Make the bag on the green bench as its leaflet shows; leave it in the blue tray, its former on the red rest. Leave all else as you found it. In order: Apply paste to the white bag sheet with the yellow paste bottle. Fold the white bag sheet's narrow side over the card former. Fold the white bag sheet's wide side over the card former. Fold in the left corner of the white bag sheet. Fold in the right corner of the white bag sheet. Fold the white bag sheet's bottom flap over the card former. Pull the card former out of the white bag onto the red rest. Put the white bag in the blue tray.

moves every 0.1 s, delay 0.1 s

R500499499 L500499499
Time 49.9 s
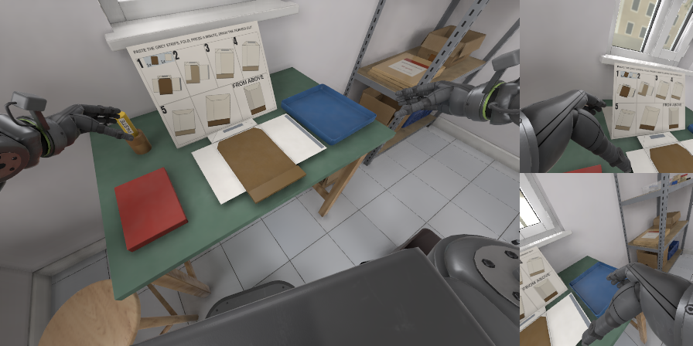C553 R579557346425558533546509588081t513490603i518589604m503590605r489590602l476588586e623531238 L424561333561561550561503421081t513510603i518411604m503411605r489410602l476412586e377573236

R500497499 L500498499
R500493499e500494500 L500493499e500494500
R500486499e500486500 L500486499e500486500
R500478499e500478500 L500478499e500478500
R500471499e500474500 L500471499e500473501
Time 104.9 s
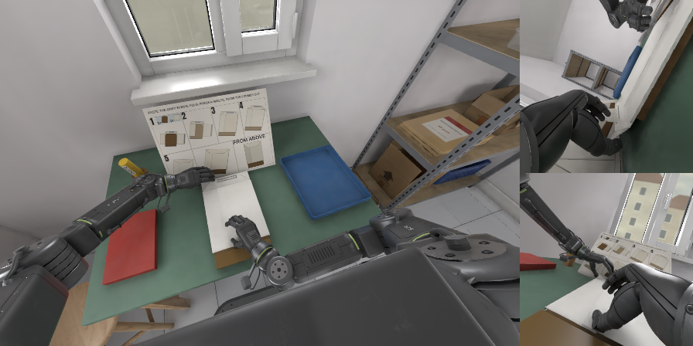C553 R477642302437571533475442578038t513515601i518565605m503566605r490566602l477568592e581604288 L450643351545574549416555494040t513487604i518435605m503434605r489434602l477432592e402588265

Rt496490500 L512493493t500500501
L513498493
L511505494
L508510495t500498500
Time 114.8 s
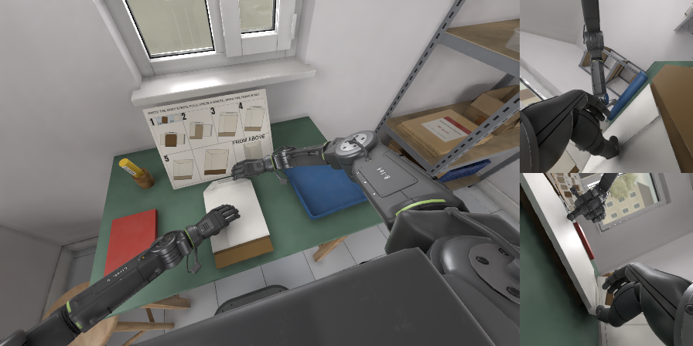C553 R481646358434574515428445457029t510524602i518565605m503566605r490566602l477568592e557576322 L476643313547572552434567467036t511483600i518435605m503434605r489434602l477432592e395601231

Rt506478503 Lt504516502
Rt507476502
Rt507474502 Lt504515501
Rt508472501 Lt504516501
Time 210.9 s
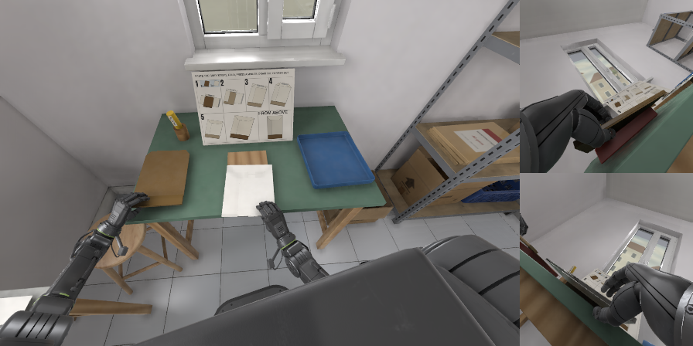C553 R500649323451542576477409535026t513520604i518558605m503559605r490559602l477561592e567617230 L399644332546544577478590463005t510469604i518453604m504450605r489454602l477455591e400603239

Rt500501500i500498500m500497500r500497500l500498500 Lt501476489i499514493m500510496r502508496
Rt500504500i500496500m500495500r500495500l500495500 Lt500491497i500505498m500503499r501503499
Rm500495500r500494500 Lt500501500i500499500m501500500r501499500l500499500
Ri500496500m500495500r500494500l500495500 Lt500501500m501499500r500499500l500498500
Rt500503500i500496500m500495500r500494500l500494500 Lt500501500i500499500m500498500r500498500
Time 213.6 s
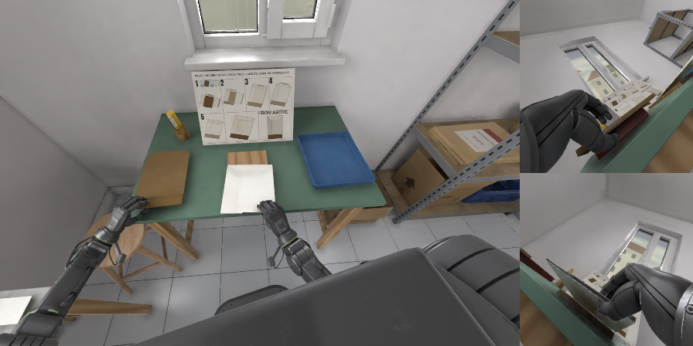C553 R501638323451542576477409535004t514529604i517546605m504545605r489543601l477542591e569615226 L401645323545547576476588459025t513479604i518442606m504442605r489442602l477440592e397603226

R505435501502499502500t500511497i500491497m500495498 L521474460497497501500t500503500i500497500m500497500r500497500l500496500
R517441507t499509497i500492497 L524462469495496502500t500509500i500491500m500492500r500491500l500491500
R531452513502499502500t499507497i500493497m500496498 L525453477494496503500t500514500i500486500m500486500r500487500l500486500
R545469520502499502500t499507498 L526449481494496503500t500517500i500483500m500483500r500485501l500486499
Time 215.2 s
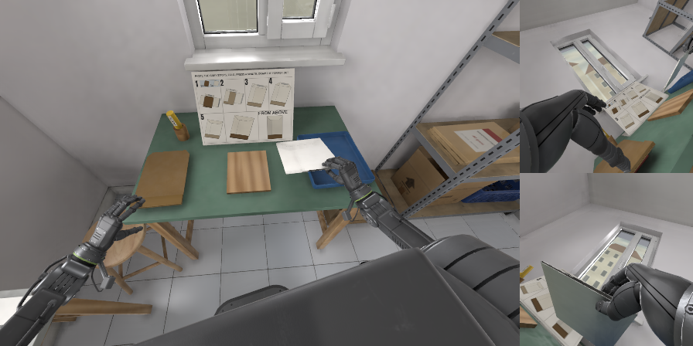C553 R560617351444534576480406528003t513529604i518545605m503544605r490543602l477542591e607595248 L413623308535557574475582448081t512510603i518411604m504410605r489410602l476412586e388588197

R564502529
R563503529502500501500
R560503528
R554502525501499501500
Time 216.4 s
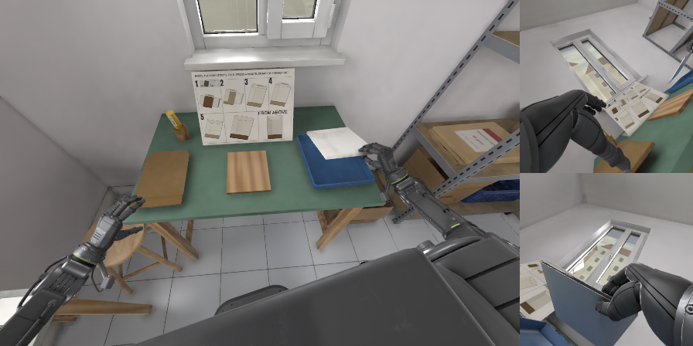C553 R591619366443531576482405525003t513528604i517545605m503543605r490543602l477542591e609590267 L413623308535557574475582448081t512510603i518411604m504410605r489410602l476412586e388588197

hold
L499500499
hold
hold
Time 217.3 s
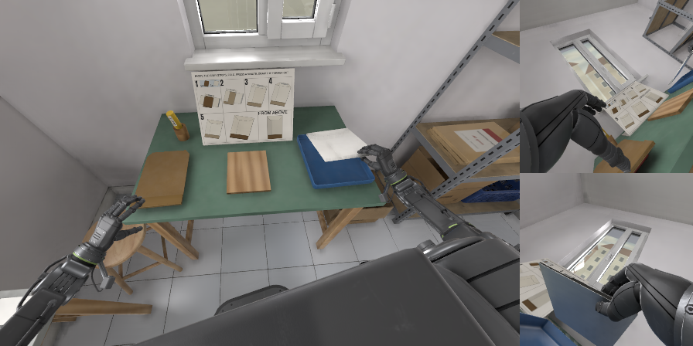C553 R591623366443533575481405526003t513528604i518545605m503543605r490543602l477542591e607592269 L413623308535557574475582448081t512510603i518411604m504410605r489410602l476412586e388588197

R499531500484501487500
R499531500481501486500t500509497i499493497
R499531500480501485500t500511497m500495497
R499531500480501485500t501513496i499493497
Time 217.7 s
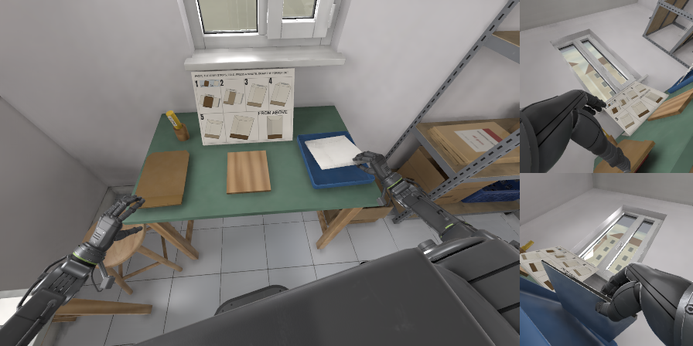C553 R590633366449551569470414542004t513527604i518544605m503543605r490543602l477542591e609589269 L413623308535557574475582448081t512510603i518411604m504410605r489410602l476412586e388588197

R499529500481501485500t501514496
R500526500483502487500t500513497i500494498m501495498
R500518500488501490500t499512497
Rt499511497i500496498m501495498
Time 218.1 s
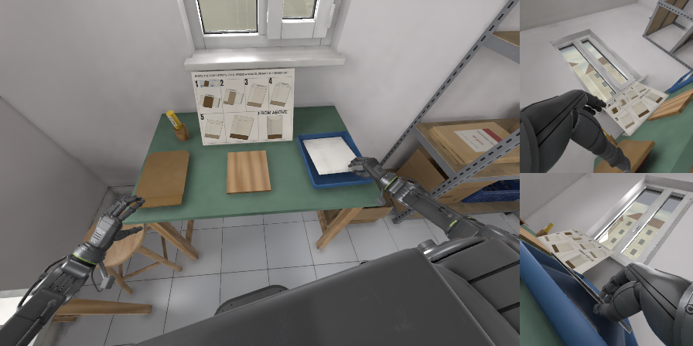C553 R591643366458570558459428557012t514522606i517545605m503546605r490543602l477542591e611586271 L413623308535557574475582449081t512510603i518411604m504410605r489410602l476412586e388588197

Rt499506498i500498499m500497499
Rt499504499i499500500m499500500r500501500l500501500
R500500500498500499500t500503499i499501500m499501500r500502500l500502500
Rt500503499i500502500m500502500r500503500l500503500
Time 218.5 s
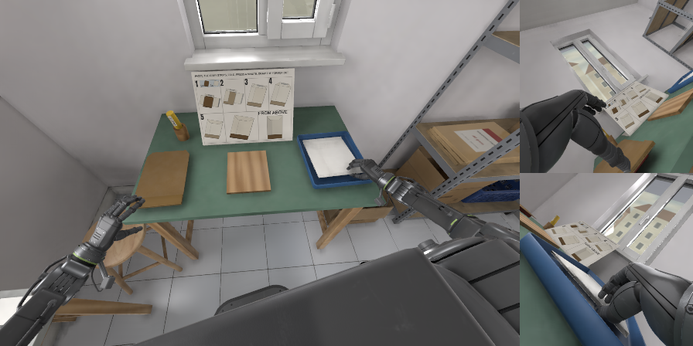C553 R591645366461573556457432560015t514519606i517546605m502547605r490543602l477542591e611585271 L413623308535557574475582448081t512510603i518411604m504410605r489410602l476412586e388588197

Rt500501500i500503500m500502500r500503500l500503500
Rt499498500i500508500m500507500r500508500l500507500
Rt499492499i500515499m501514499r500513500l499515500
Rt499492499i500515500m501513500l499518501
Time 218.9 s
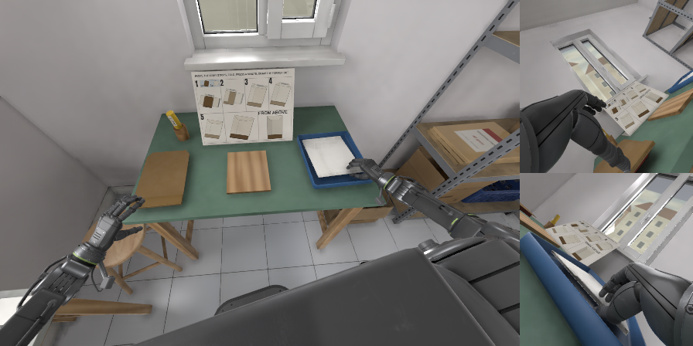C553 R591645366461574555457433560021t514519605i517552605m502552605r490549601l477547591e611585271 L413623308535557574475582448081t512510603i518411604m504410605r489410602l476412586e388588197

Rt499496499i501509500r500511501
Rr499507501l501508500
hold
hold
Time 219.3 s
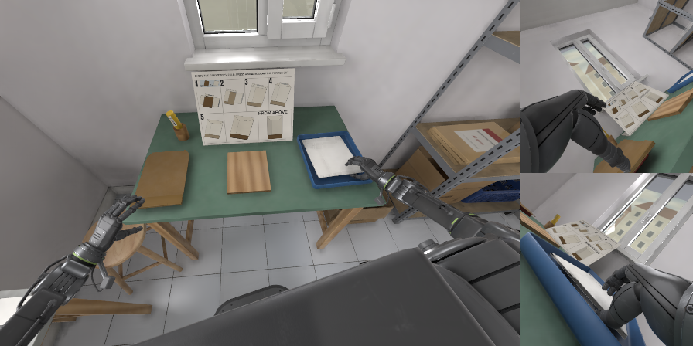C553 R591645366461574555457433561036t513515604i518563605m503563605r490562602l477564592e611585271 L413623308535557574475582448081t512510603i518411604m504410605r489410602l476412586e388588197

Rt499499500r500501500l500501500
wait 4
R499500499
hold
hold
R500494491t500498501
R501487484
R503472480
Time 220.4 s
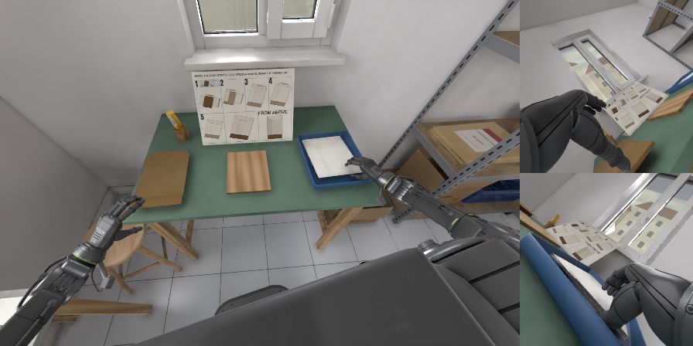C553 R590644365462574555457433561037t512514605i518563605m503563605r489563602l477565592e613584269 L413623308535557574475582448081t512510603i518411604m504410605r489410602l476412586e388588197

R503459478502500501500t500498500i500503500m500503500r500504500l500503500
R502451474504501503500t500493500i500509500m500509500r500509500l500509500
R501450469507502505500t500488499i500514500m500514499r500514500l500511499
R502452462510502507500t501484499i500516500m500517499r500516500l500512497
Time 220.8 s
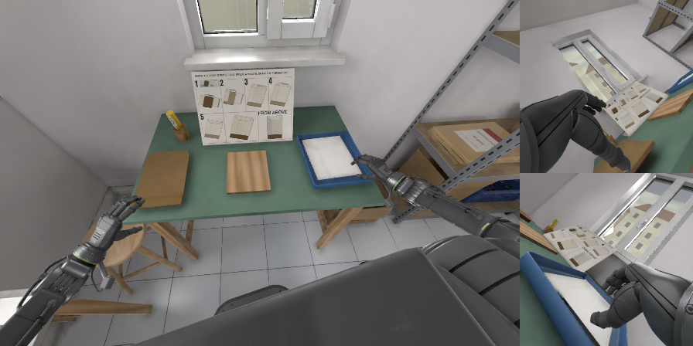C553 R592633358461573557458431560047t512509605i518569605m503568606r489569603l477572592e620573260 L413623308535557574475582449081t512510603i518411604m504410605r489410602l476412586e388588197

R504455456511503508500t501482498i500517499m500518500r500517500l500511495
R506456452512503508500i500512499r500511500l500510495e498499435
R507459453512503507500m501507500r500508499l499508496e490508434
R506469465509502505500e489509449
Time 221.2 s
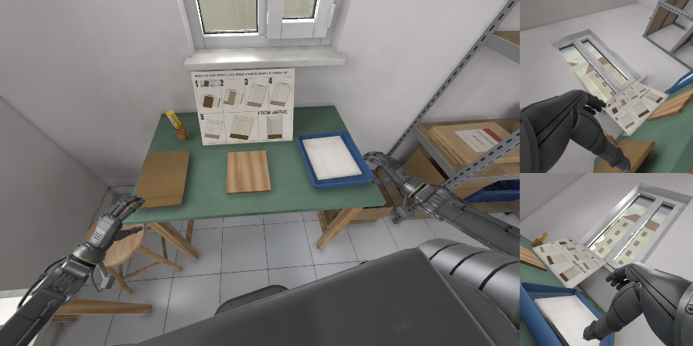C553 R592619345458563565466422553081t513491603i518588604m503588605r489587603l477585587e620571241 L413623308535557574475582449081t512510603i518411604m504410605r489410602l476412586e388588197

hold
Rm500501500
hold
R501499499
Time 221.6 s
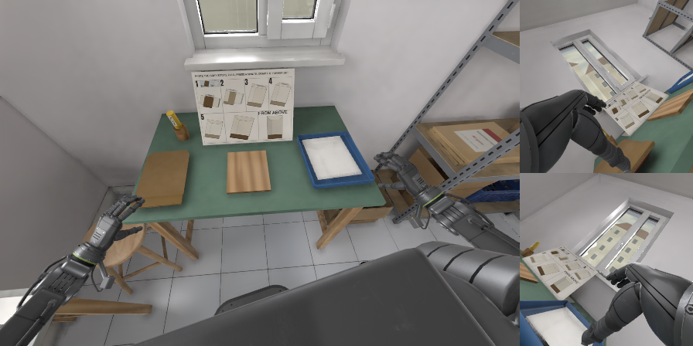C553 R593613339457558569469418549081t513489603i518589604m504589605r489590602l476588586e618572234 L413623308535557574475582449081t512510603i518411604m504410605r489410602l476412586e388588197

hold
hold
hold
hold
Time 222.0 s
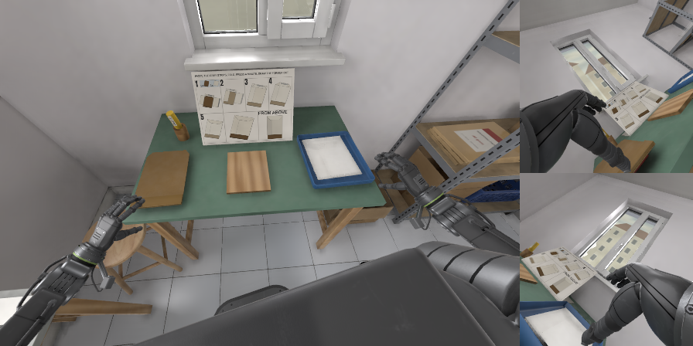C553 R594612339457557570469418548081t513489603i518589604m504590605r489590602l476588586e618572234 L413623308535557574475582449081t512510603i518411604m504410605r489410602l476412586e388588197

hold
hold
hold
hold
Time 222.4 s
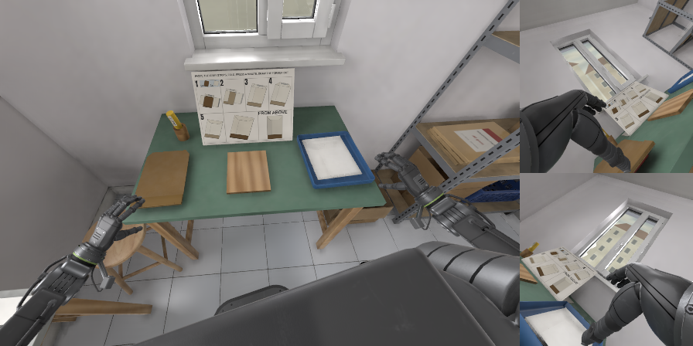C553 R594612339457557570469418549081t513489603i518589604m504590605r489590602l476588586e618572234 L413623308535557574475582448081t512510603i518411604m504410605r489410602l476412586e388588197

hold
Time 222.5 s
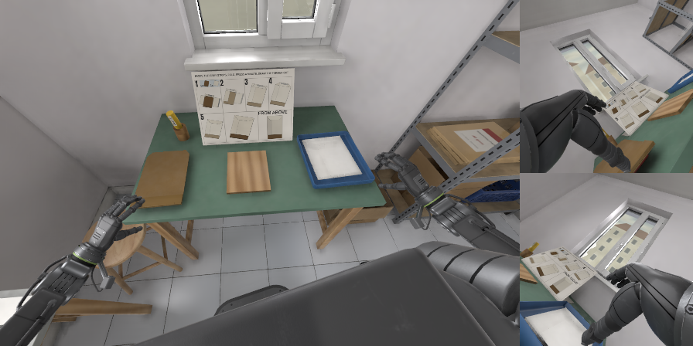C553 R594612339457557570469418549081t513489603i518589604m504590605r489590602l476588586e618572234 L413623308535557574475582449081t512510603i518411604m504410605r489410602l476412586e388588197

hold
hold
hold
hold
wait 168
done
